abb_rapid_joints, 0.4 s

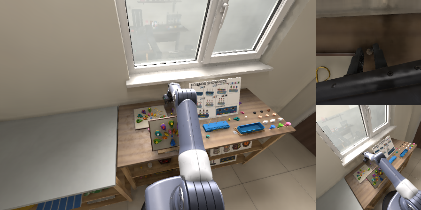R joints 9 80 33 11 49 -31, 778 -81 35, 33 9 -94, 28 -96 0, 22. Torso joints 497. Base. Camera 22 139 785, 69 -12 -71, -17 -98 0
MoveAbsJ [9.1,80.0,33.0,11.1,49.1,-31.3], vmax, fine, tool0;
g_MoveTo 22.5;
Set_torso [496.9];
Set_base [0.0,0.0,0.0];

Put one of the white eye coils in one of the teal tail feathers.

MoveAbsJ [9.1,80.8,32.8,11.2,48.5,-31.4], vmax, fine, tool0;
